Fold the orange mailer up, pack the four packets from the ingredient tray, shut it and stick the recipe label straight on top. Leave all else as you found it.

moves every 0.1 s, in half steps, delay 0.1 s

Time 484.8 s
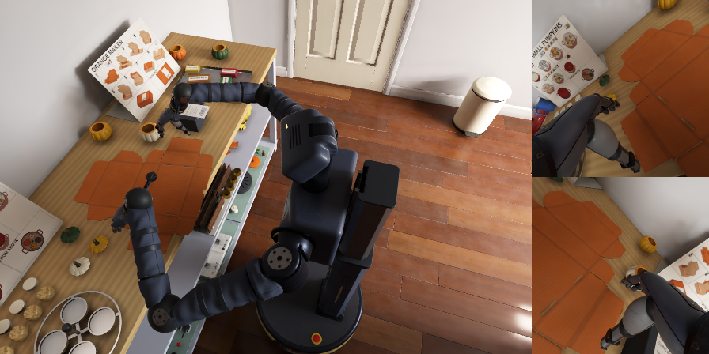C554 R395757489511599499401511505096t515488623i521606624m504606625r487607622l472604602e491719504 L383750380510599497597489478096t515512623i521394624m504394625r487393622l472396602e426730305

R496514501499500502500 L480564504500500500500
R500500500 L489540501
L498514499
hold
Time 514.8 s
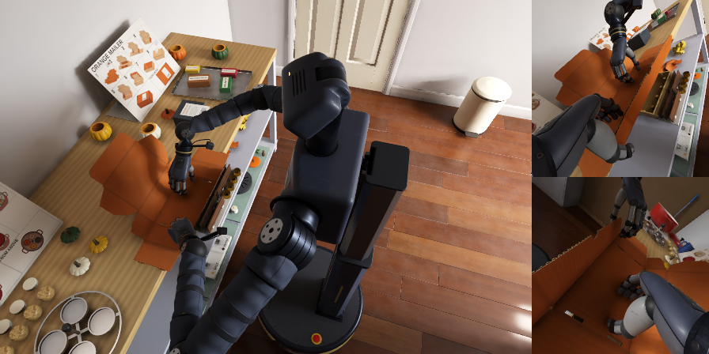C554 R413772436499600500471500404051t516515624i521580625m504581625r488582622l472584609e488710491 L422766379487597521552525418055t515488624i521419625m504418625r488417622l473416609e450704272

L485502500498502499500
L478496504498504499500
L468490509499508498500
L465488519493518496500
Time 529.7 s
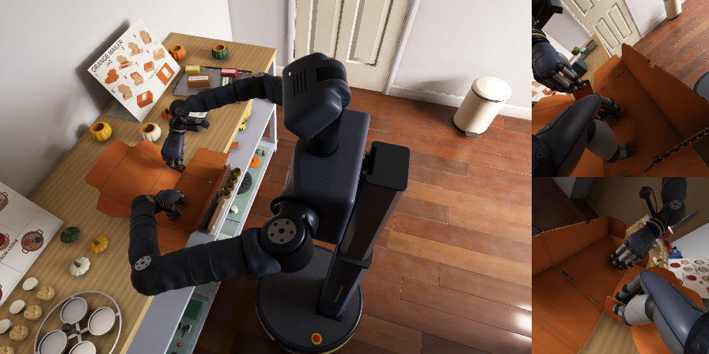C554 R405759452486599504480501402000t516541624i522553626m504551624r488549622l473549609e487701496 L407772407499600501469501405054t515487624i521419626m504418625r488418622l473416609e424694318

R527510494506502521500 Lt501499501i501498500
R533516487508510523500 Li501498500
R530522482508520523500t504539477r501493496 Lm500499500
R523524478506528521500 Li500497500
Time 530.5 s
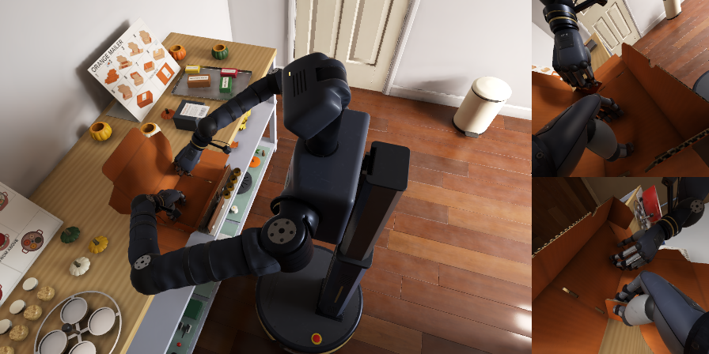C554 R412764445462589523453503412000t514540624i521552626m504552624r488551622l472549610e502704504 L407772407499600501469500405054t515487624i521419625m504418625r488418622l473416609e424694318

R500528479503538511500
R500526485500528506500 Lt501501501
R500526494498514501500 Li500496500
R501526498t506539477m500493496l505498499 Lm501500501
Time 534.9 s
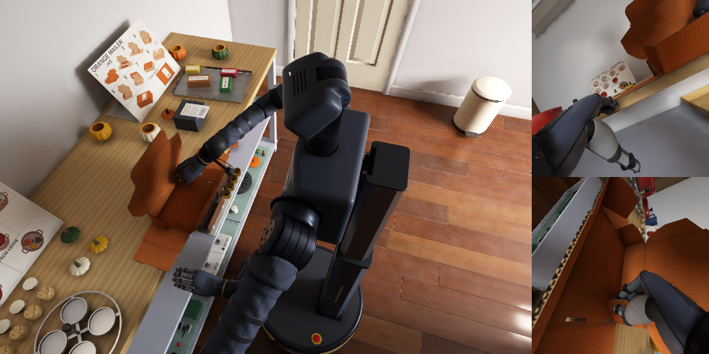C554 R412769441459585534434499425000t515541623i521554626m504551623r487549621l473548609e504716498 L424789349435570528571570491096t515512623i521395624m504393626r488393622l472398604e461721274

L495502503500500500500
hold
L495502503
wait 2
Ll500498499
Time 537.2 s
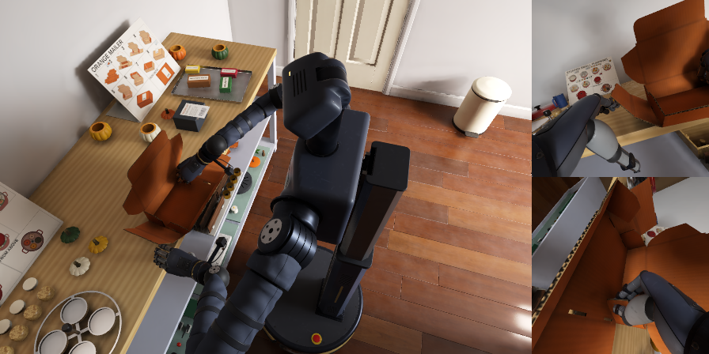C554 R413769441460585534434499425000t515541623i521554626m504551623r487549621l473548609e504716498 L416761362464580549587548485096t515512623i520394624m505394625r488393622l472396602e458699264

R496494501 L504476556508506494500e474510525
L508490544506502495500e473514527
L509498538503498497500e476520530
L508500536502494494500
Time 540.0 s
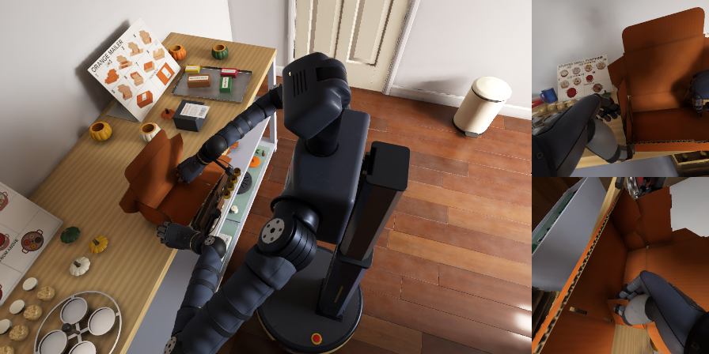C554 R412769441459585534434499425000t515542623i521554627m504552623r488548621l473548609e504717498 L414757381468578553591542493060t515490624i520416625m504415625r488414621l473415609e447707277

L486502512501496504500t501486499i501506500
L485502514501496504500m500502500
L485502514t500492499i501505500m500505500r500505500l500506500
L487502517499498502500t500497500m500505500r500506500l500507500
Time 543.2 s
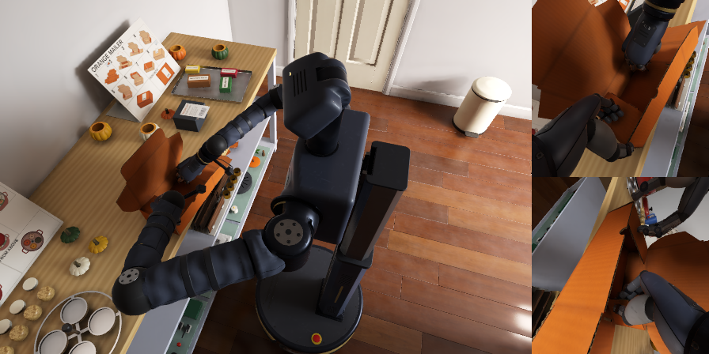C554 R412769442459585534434499425000t515542623i521555627m504552623r488548621l473548609e504717498 L409754392497599488557492418051t515486625i521420626m504421625r488419622l472417609e425675302

L458502506488540492500m500495501l500499500
L463504504493544494500i500497500
L470504502497546497500
L477506501498548499500m500496501
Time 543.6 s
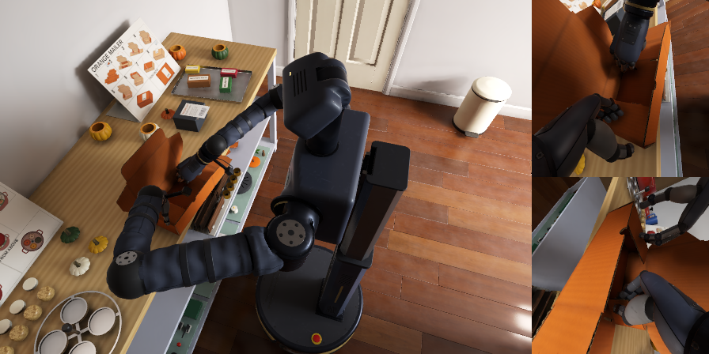C554 R412769442460585534434499425000t515542623i521555627m504552623r488548621l473548609e504717498 L403754393497598481529483406055t515488625i521418625m504419625r488418622l472416610e423668308

L481506501500548500500
L483506501500548500500
L480508502500550500500
L479508506502552499500i500500499
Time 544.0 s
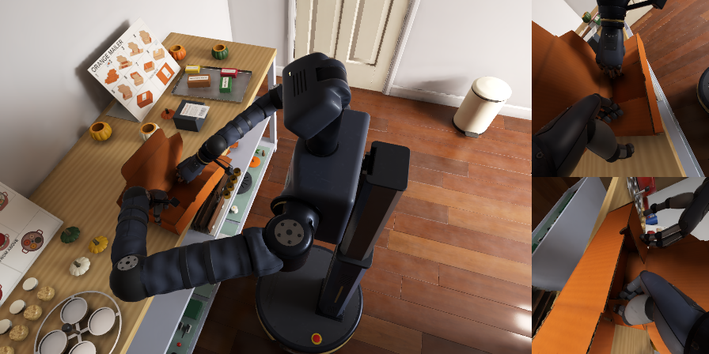C554 R412769442460585534434499425000t515542623i521555627m504552623r488548621l473548609e504717498 L399754393490598484492484402057t515488625i521417625m504417626r488418622l472416610e423672308

L479508506505550497500e497536516
L479508506507546496500m499500500e499534516
L478512504514538489500i500501501e502546515
L481520501522530475500m500501500e502558521
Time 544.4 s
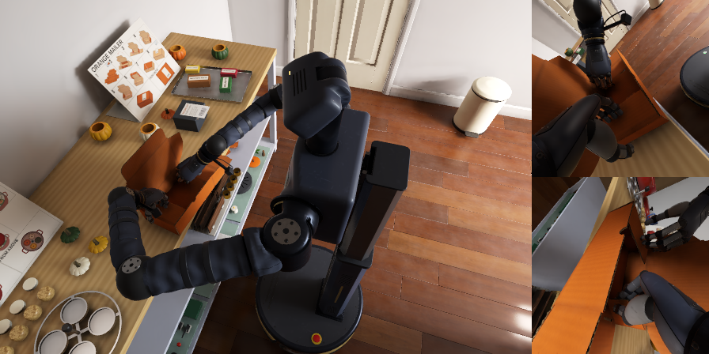C554 R412769442460585534434499425000t515542623i521555627m504552623r488548621l473548609e504716498 L395754395488599495457490410057t515488625i521417625m504416626r488418622l472416610e423680311

L485522500524520470500
L491522503517510478500
R501516502 L498518508510504488500m500501500
R500500500 L506514516504502495500
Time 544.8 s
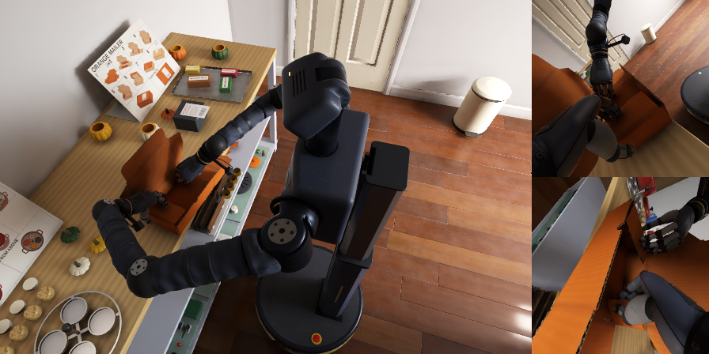C554 R412769442460585534434499425000t515542623i521555627m504552623r488548621l473548609e504717498 L394757397506599511446512417055t515488625i521418626m504418625r488418622l472416610e423691316

R498494499 L507512517
R498494499
L504504499m500499500
hold
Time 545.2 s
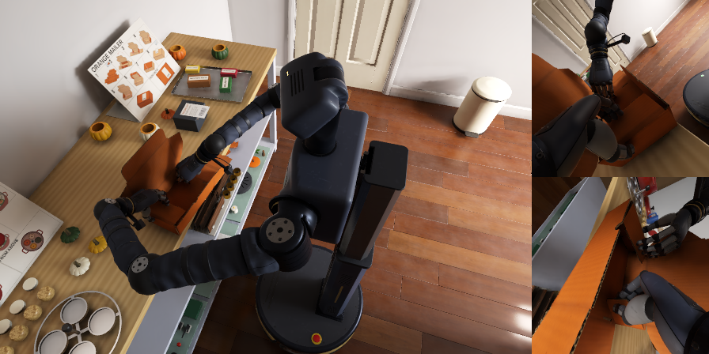C554 R412768442462586534434501425000t516542623i521555627m504552624r488548621l473548609e503716498 L394758399507599512446514417056t515490625i521418626m504419625r488418622l472416610e424693318

Lt500498500
hold
Lm500499501
R502496499 Lt500497500
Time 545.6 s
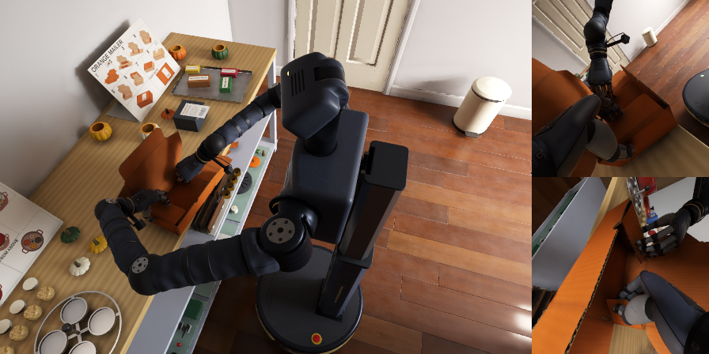C554 R412768442462586534434500425000t516542623i521555627m504552624r487549621l473548609e503716498 L395758399507599512446514417056t515489625i521418626m504418625r488418622l472416610e424693318

hold
R501498498
hold
Lt500498499
Rt503533482i498476489m501492496r501496498 Lt500499500i500502500m500503500r500503500l500501500
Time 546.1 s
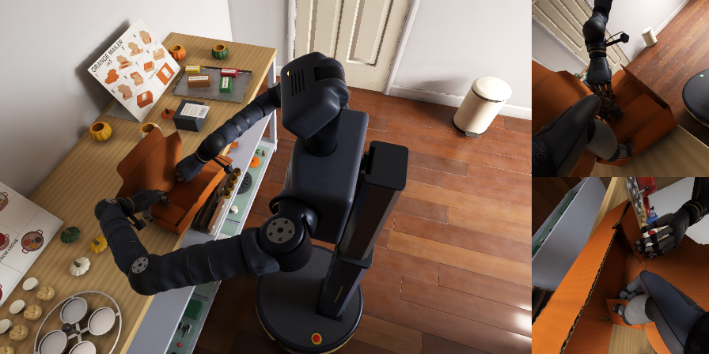C554 R412767442462586534434501425000t516542623i521555627m504552624r487549621l473548609e503715499 L395759399507599512446514417056t515488625i521418626m504417626r488418622l472416610e424693318

Rt501515494i499490496m500497498r500498499 L501506496498500501500t501500500i500505500m500505500r500505500l500504500
Rt500499500i500501500m500501500r500501500 L505510491495500503500m500505500r500505500
R502500499t500498500i500502500m500502500r500502500l499502500 L503512490495500503500i500505500m500505500r500505500l500504500
R502500499t500497500i500503500m500503500r500503500l500504500 L500512494i500506500m500506500r500505500l500504500
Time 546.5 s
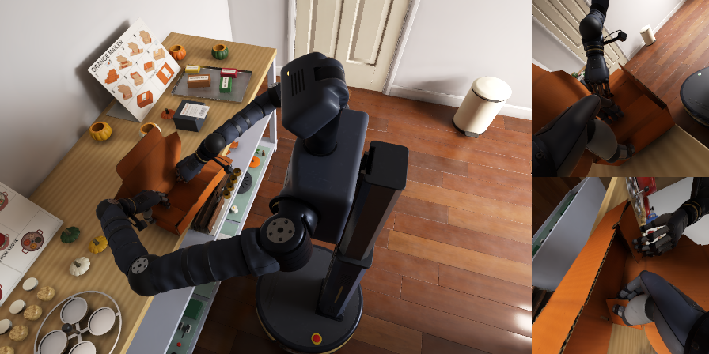C554 R412767441462586534434500425000t516540624i521556627m504553624r487550621l473549609e503715499 L395760398506599510446511417052t515489624i521422626m504421626r488423622l472420610e424693317

R505498497t500497500i500504500m500504500r500504500l500503500 L497514495t499500500i500506500m500506500r500505500
R507494498t500489500i500511499m500510500r500514500l500516501 L495516494t500496500i500503499m500501499r500505500l500505500
R509480497t500482501i500517499m500518501r500517500l499519501 L497518495498500501500t500491499i500503499m500501499r500503500l500505500
R510466495t499484500r501513500l500521500 L497518497494500505500t500490499i500504499m500502499r500503500l500505500
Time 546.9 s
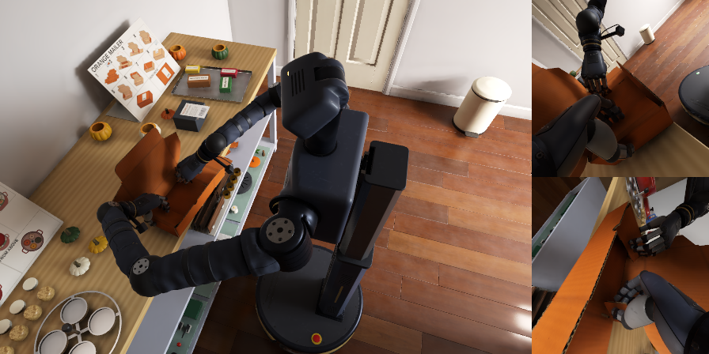C554 R414766441462586534434501425016t516532624i521564626m504562624r487560621l472560610e503715499 L395763397506599509446511417047t515487624i521426625m504425625r488429622l472425610e424694317

R512462493i500507499r500511500 L499516498489500507500i500505500
R513464491498502499500 L500514500487500509500i500505500m500502500r500502500l500502500
R509470492489506495500t500499500 L500512500489500507500t500495500i500505499m500502500r500503500l500503500
R507474492480510490500 L498510499t500495500i500504499m500503500
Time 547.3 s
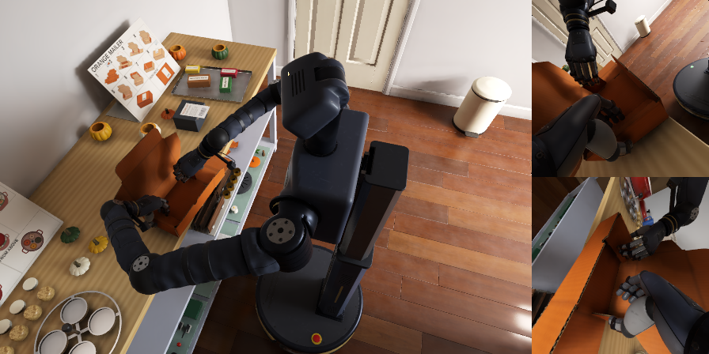C554 R417758439462587533433499426040t515520624i521575625m504574625r487574621l472576609e504713500 L394766396501600501446502416038t515482624i521430625m504427625r488432622l472429610e424693318

R505476489469516486500 L497506497t500494500i500504500m500503500r500502500l500503500
R504476487459522484500e505492506 L497504495t500493499i500505500m500503500r500502500
R504478487453528482500 L497502495t500492499i500506499m500503500r500502500l501502500
R505480485449530481500 L497500497t501492499i499508499m500504500r500503500l501503500
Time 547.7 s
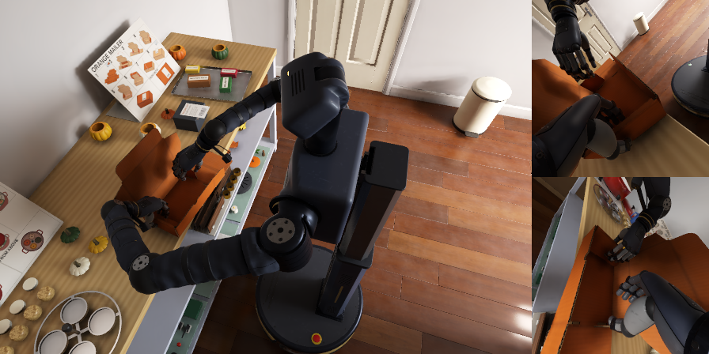C554 R418752436476596513423489437040t515519624i521575625m504574625r487575621l472576609e504711502 L394767395500600500446500416030t515477624i521432625m504431625r488435622l472433610e424693318

R506484481449532483500 L497498497t501492499i499509499r500503500
R504486480452534486500 L497498497t501490498i499510498m500503499r500503500l500503500
R506488475461534490500 L497496495t501489497i500510497m500504499r500503500l500503500
R507488469470534497500 L497496495t501488497i500510497m500504499r500503500l500503500
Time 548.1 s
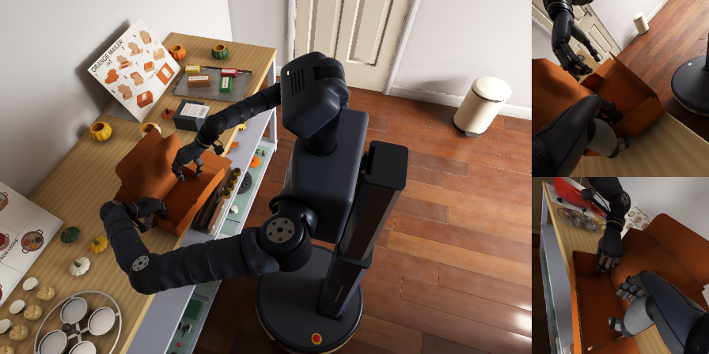C554 R420749430488597481408482465040t515519624i521575625m504574625r487575621l472576609e508714501 L393766394500600500446500416022t516473623i521437625m504435624r488438622l473436610e424693318

R509490457481538507500 Lt501489498i500509498m500503500
R510492445490542514500 Lt501488498i500510497m500503500
R508492431495544517500 L501498498t501486496i499512496m500504499r500502500l500502500
R503492420501548519500 L501494498t501484496i499514496m500505499r500503500l500503500
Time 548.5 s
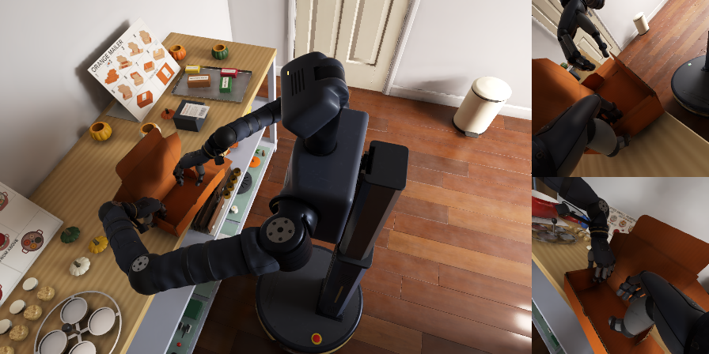C554 R421747420475593473404473497040t515519624i521575625m504574625r487575621l472576609e510726494 L393766394500600500446500416017t516470623i521438625m504439624r488440622l473439610e424693318

R498494416501546517500e467578379 Lt501483495i499515496m500505499r500503500
R496496417500540513500e465558381 L498494499t501481494i500515495m500505498r500504498l500502500e498490501
R488504421500534508500e465540387 L498498499t501478493i500517494m501506498r500504498l500502500
R481512425498528506500 Lt502477493i499517494m501507498
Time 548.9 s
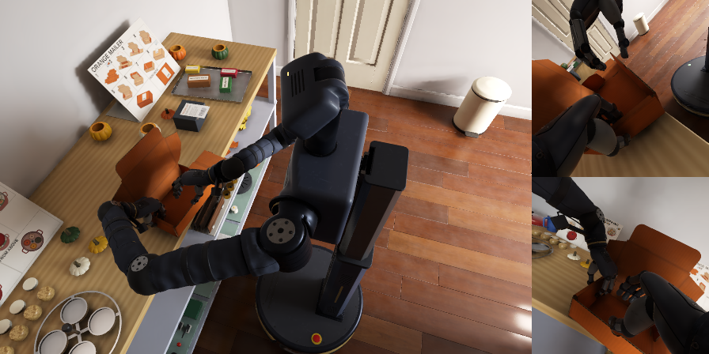C554 R420746402457589483411463528040t515519624i521575625m504574625r487575621l472576609e505742470 L393765393500600500446500416015t516470624i521440625m504440624r487443622l473442610e423692317

R474518427499522504500 L502506501t502476492
R468522432499518502500 L502508501t502476491i499517494
R478516454499510502500 L500506500t502474490i499519493m500507497l500502500
R493506483 Lt502473489m500507497l500503500
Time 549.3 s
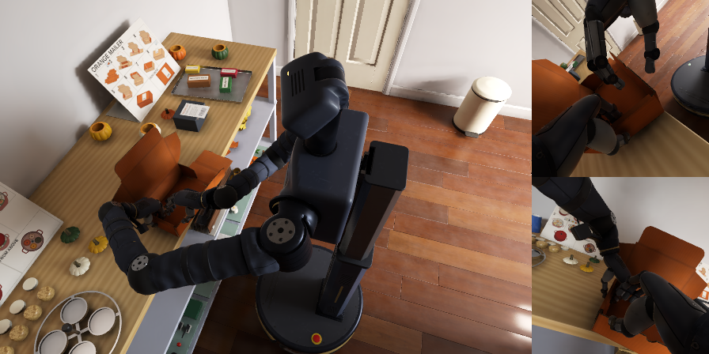C554 R414750387453588489418461542040t515519624i521575625m504574625r487575621l472576609e499747447 L393766393500600500446500416011t516468624i521442625m504443624r487444621l473443610e423692318

Lt502472489i499519492m500507497
Lt503472489i500519492m500508498r500502500l500502500
R502500501500500500500 Li498519491m500508497
Lt502473488r501503499l501503499
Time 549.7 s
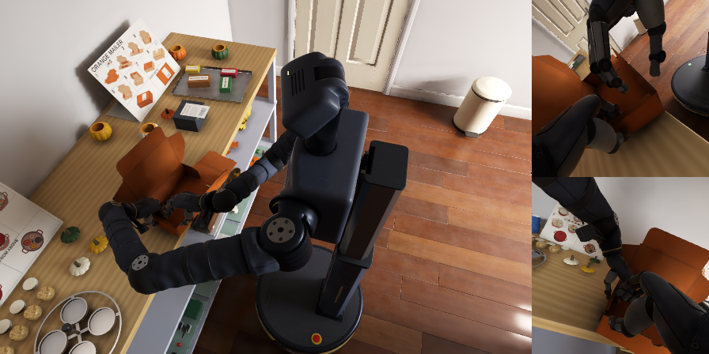C554 R414750386453587490418461542040t515519624i521575625m504574625r487575621l472576609e498747445 L393766394500600500446500416003t517464623i525446625m504445624r487445621l472446610e423692318

L501500498t502470486i493517492
L505498497
Lt502468485i494519491m501508496
Li496521490
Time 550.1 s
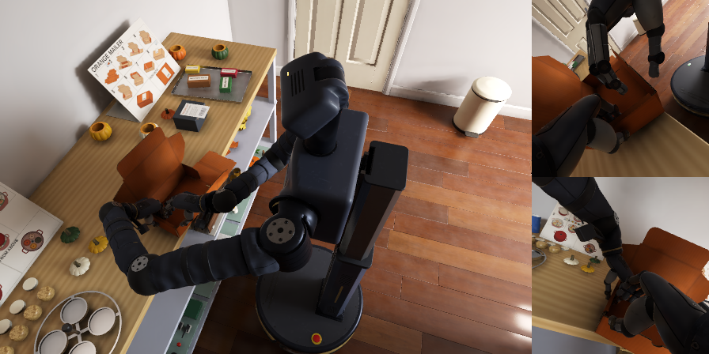C554 R414750386453587490418461542040t515519624i521575625m504574625r487575621l472576609e498747445 L393766393500600500445500416003t516464623i523446625m503446624r488446621l472447609e423692317

Lt503468484i496522489m501509496r500503499l502502499
Lt503467483i497523488m501509495
hold
R496508499500502500500 L500502500
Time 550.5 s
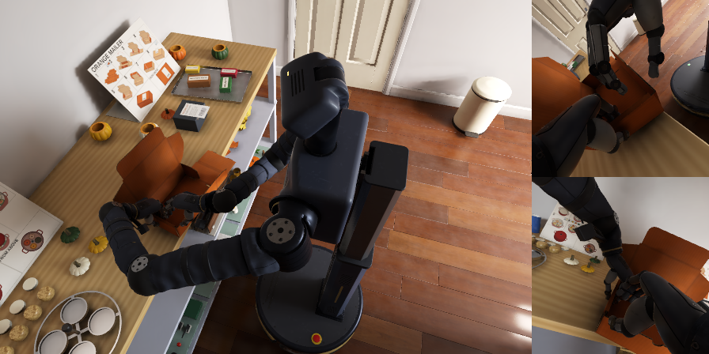C554 R414750386453587490418461542040t515519624i521575625m504574625r487575621l472576609e498747445 L393766393500600500445500416003t516464623i521446625m504446624r488447621l473448609e423692317

R493518496500504500500e496498493 L500504500t503468484i499522489l501500500
R492522493500506500500e497500491 L500504500l500499500
R490522493500506500500e498500487 Lt503469485
R486518498 Lt503470485i499521489l499500500
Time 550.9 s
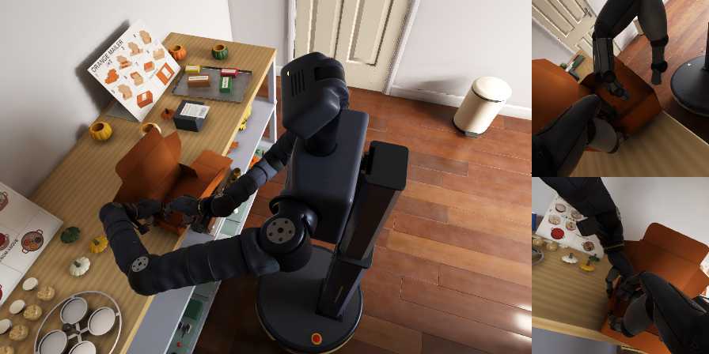C554 R412754385452588491420461545040t515519624i521575625m504574625r487575621l472576609e498747443 L393767393500600500446500416003t516464623i520445625m504446624r488447620l474448609e424693317

R484510506 Ll499500500
R487508509
R491510508
R494512505 Lt502470486i498521490m500508496
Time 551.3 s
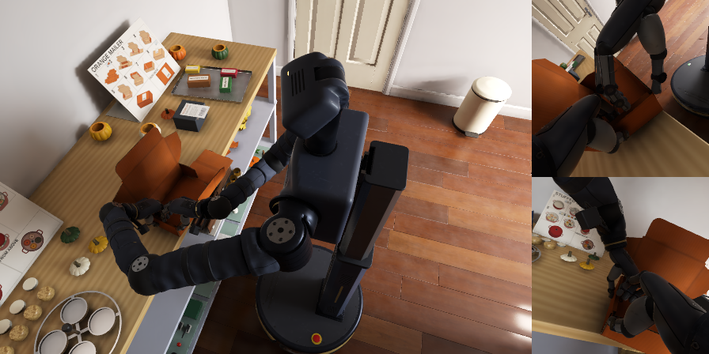C554 R409757386453588492420461546042t515518624i521575625m504574625r487575621l472576609e497746443 L393767393500600500446500416003t516464623i521445625m504446624r488447620l473448609e424693317

R498516501
R500516500t500503500
R500516500
R499510502i500498500
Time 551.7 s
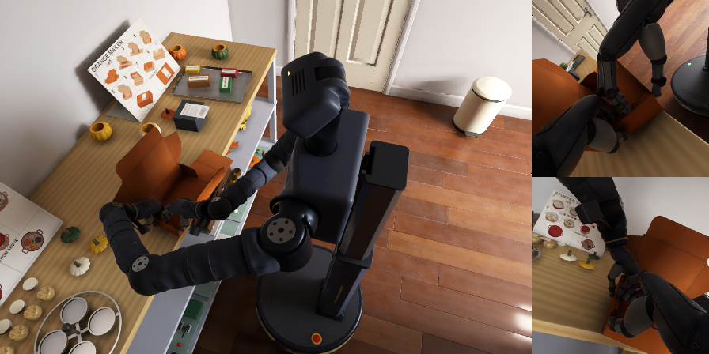C554 R409758386452587491420460546042t515518624i521576625m504574625r487575621l472576609e498747443 L393767393500600500446500416003t516464623i522445625m503446624r488447620l473448609e424693317

R498504501
R498508501t499502500i499496501
R498516501t499503500
R499526502i499496500
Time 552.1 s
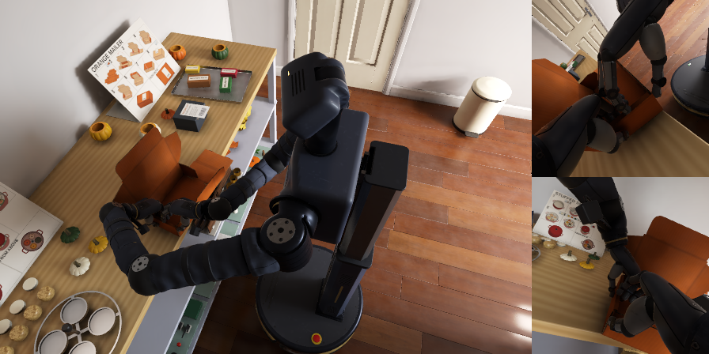C554 R409758386451587492421460546042t515518624i521576626m504574625r487575621l472576609e498747443 L393767393500600500446500416003t516464623i522445625m503446624r488447620l473448609e424693317

R499534504
R497538503i499494500
R496542505i498492500
R496540507t500502500i497490499 Lt503471487m501509495
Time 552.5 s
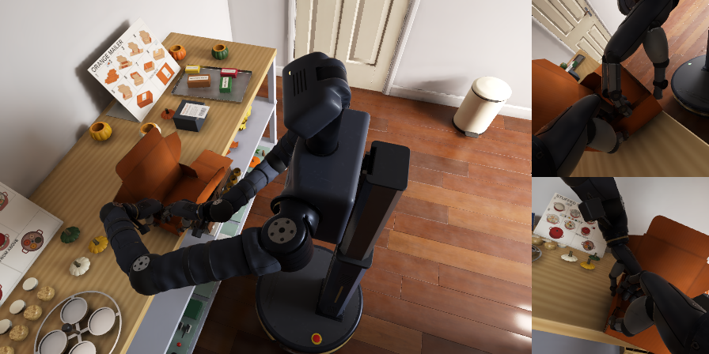C554 R409760385449586491421458545043t515520625i523580626m504574625r487575621l472576609e499747443 L393767393499600500446500416003t516464623i522445625m503446624r488447620l473448609e424693318

R496542507i497488499
Rt500502500i497494499r500499500e499500504
Rt501506499i498495499m500499500r500497500l500498500
R495526509t501510498i498493499m501497499
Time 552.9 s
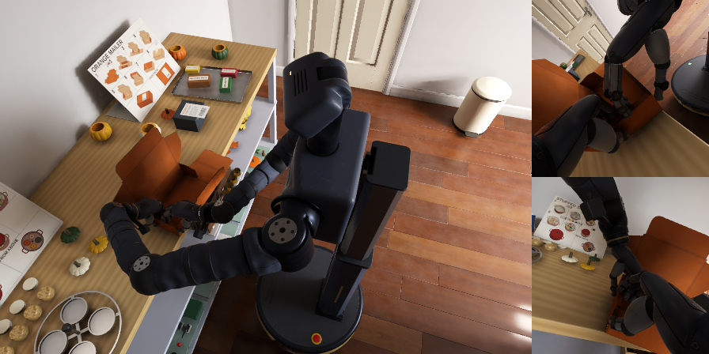C554 R409760385448585491422457545043t515521625i523583625m504574625r487574621l472576609e499747443 L394767393499600500446500416003t516464623i522446625m503447624r488447620l473448609e424693318

R495510509t501514497i498490500m501496499
R493492508t501512498i498490500
R496478507t500510498i498491500m500499500l501499500
R506468502t500506499i498496500m500501501
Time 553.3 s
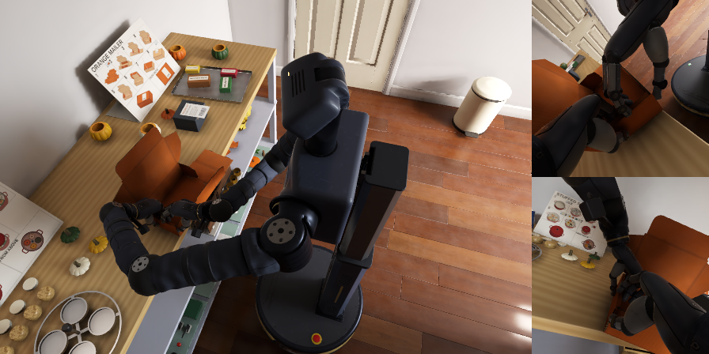C554 R409759386451587492420460545037t515523624i522580625m504570624r487572621l472575609e499747443 L393766393500600501446500416003t516464623i522445625m503446624r488447620l473448609e424693317

R514462494l500499500e492494493
R513474491t500493500i500499500m500504500r500503500l500503500e491496495
Rt500491501i500498500
Rt500493501
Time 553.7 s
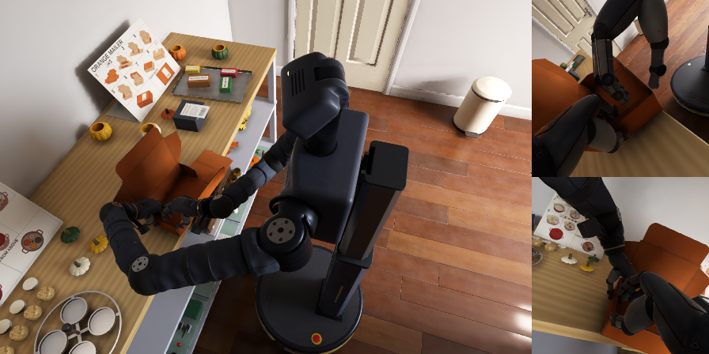C554 R412753385452587492420461546036t515523624i521576625m504573625r487573621l473575609e497746442 L393767393500600500446500416003t516464623i522445625m503447624r488447620l473448609e423693317

hold
hold
R499506504500496500500 Lt502471487i497522489m502509495
R497514510500492500500
R495514511500494500500
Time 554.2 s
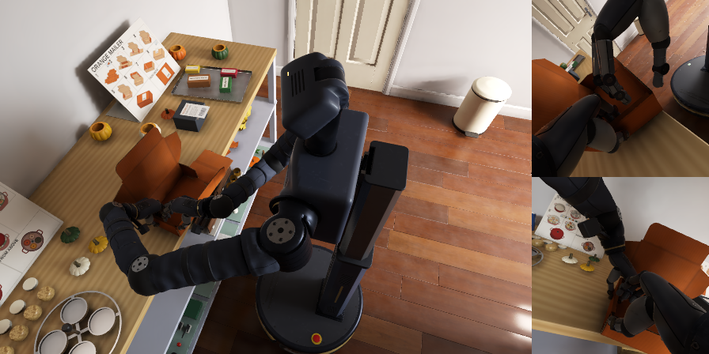C554 R411754385453588491420461545041t515519624i521574625m504574625r487575621l473577609e497746443 L393767393500600500446500416003t516464623i522445625m504446624r488447620l473448609e423693317

R491510508
R490510505
R493510504t500501500
R495514503
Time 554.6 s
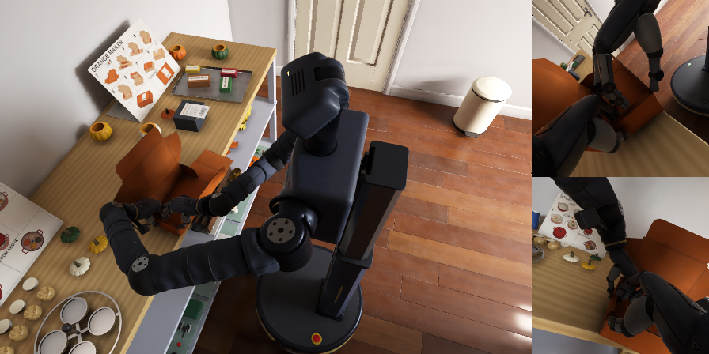C554 R410756387453588490418461543042t515518625i521574625m504574625r487575621l473577609e498746445 L393767393500600500446500416003t516464623i522446625m506447624r488447620l473448609e424693317

R498518501
R499520502t499503500
R499524502
R498530501t499504499
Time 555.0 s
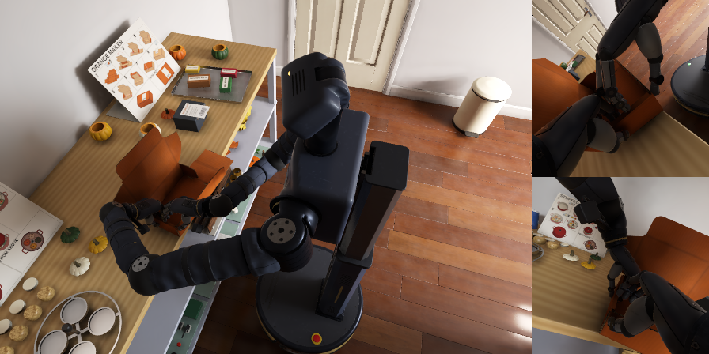C554 R410758387452587490419460543043t515518625i521575625m504575625r487575621l473577609e499747445 L393767393500600500446500416003t516464624i522446625m506447624r488447620l473448609e424693317

R495534503
R495540503i500497501
R494544505i499496501
R494546507t499502500i499494500
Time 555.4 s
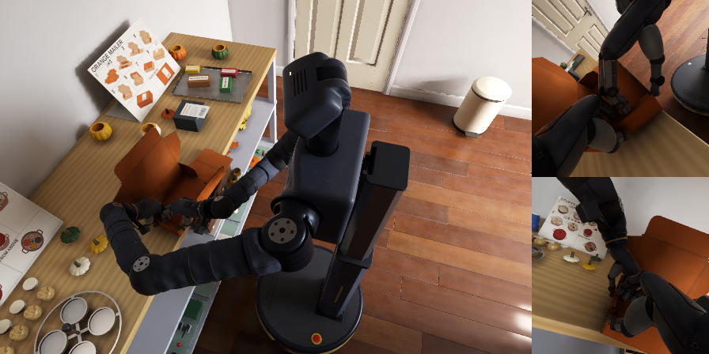C554 R410759386449586489420458543042t515520624i522578625m504575625r487575621l473577609e500747445 L393767393499600500446500416003t516465624i522446625m506447623r488447620l473448609e424693317

R493548508i498493500
Ri498492500
R491546508t499500501i498490501
Ri497489501
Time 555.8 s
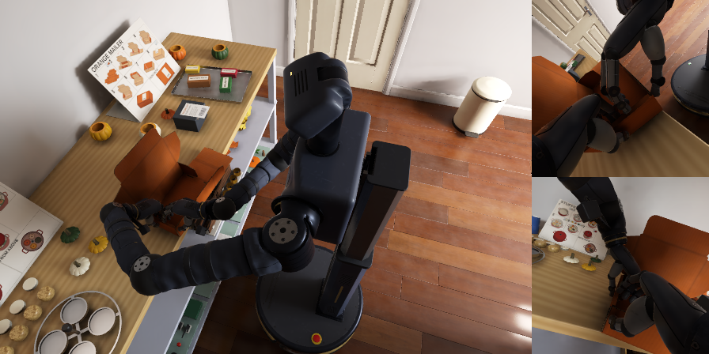C554 R410759386448584489421456542041t515521624i522579625m504575625r487575621l473577609e500748446 L393767393499600500446500416004t515465624i522446625m506447623r488448620l473448609e424693317

R491546508500500485500i497488500
R491546508i497488499
Ri497487499
Ri498486499
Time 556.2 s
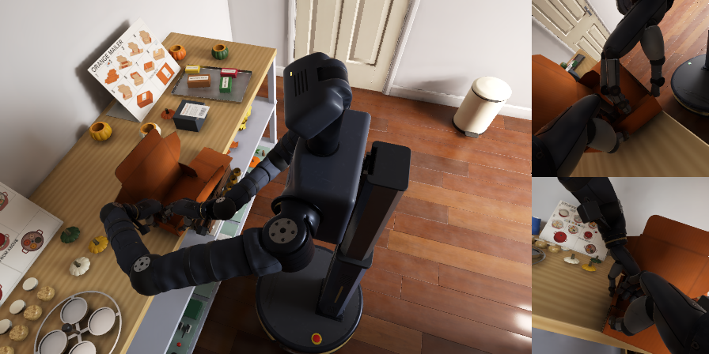C554 R410759386447584489421456542042t514520625i522579626m504575625r487575621l473577609e500748446 L393767393499600500446500416004t515465624i522446625m506447623r488448620l473448609e424693317

R494534507t500500499e493496502 Lt504470486r500502499
R494518505501500484500i498485498
R496502501500498485500t501500499
R501490498i498486498
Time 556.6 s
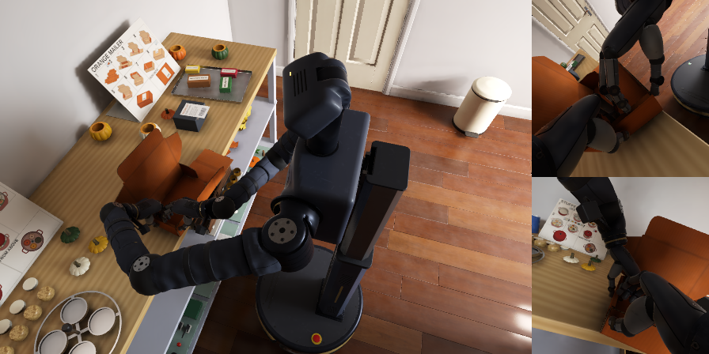C554 R410759387449585490420457542042t514518624i521576626m504575625r487575621l473577609e499747446 L393767393499600500446500416003t516465624i522446625m506447623r488448620l473448609e424693317

R510476495t501503500i499487498
R517468491i500493498
R513478491t500501500i501507500
R506492495t500499500i502511501
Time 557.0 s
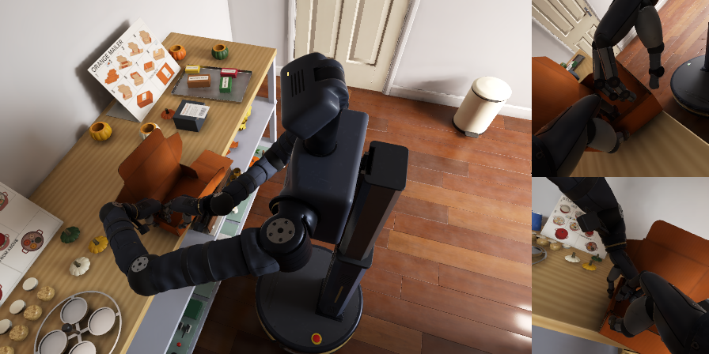C554 R412754386453587489418461541034t515520624i519562624m504575625r487575621l473577609e498747445 L393767393500600500446500416003t516464623i522446625m506447624r488448620l473448609e423693317

Lt503472487i497522488m499509495
Ri501505501
R501500502t500497500i500505500m500503500r500503500l500503500 Lt503476490i498519491m500508496
R517482528501498496500t500492500i500508500m500507500r500508500l500507500e502496530 Lt501489497i499508497m501503499r500501500
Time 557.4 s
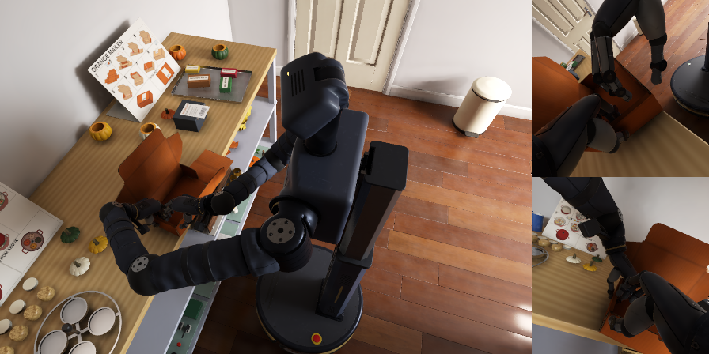C554 R412753385453588489418461541040t515519624i521573625m504575625r487575621l473577609e498747445 L393767393500600500446500416003t516465623i522446625m504447623r488448620l473448609e424693317

R536460561505494491500i500507500e507492559 L498498499t501500500i502500500m501500500r500499500
R545462580505488489500l500504500e519492575 Lt501502500i503498500m500498500r500498500l500498500
R546480585508486488500e529490584 L499496502t500503500i501497500m500497500r500497500l500496500
R546494589510480488500e540482598 L501480502t500503500i500496500m500496500r500496500l500495500
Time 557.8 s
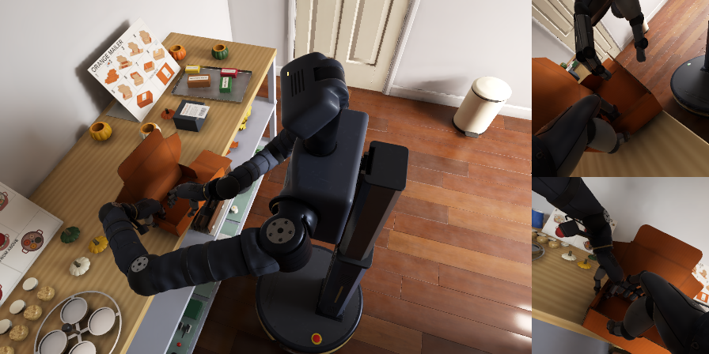C554 R419747396458590489414465536054t515512624i521581625m504581625r487582621l473584609e500746456 L393767393500600500446500416007t517467624i522444626m505445624r488447620l473447609e424693317

R548500592510474488500e551470614 L502462501t499509500i500488500m500489501r500490500l499487501
R549504594512470489500e560456620 L511446503500492500500t499516500i500481500m500485501r500479501l499480501
R547504594512468489500e567442618 L523436513500482500500t499518500i500480500m499481501l500477501
R543504586511468491500e570432609 L534454541500484500500i499487500m499485500r500487501
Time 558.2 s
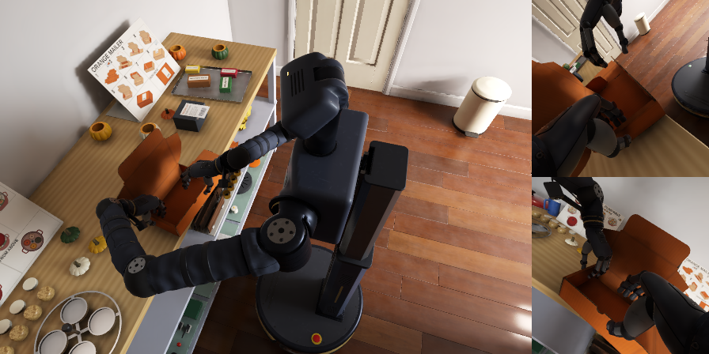C554 R430747417468594490406470516055t515512624i521582625m504581625r487583621l473584610e511739480 L394759394500600500448500415029t516476624i522431626m505434625r488434621l471433610e423688314

R540504575511470493500 L543486573t500505500r500491500l501491499
R533514564508474494500 L531520564m499496500
R526526552507478496500 L511548533
R520540537509482498500 L501568511e504534522
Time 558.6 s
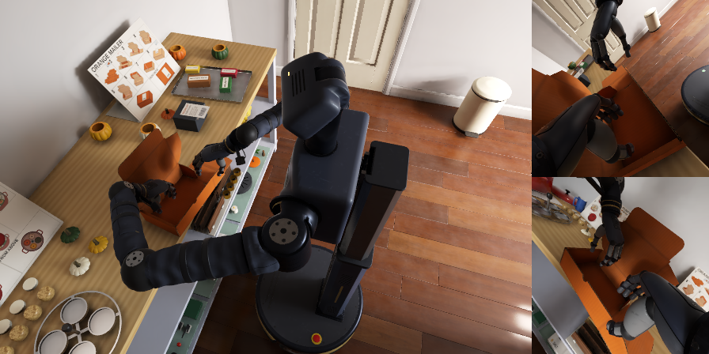C554 R439748434476597491403475492055t515512624i521582625m504581625r487583621l473584610e526724500 L402755405500600500454500411054t515488624i521418626m504419625r488419621l472416609e422686318

R517552526510484503500 L501578502e506538521
R512540516506490502500 L500566500
L500546500
R499502502500500500500 L500530500
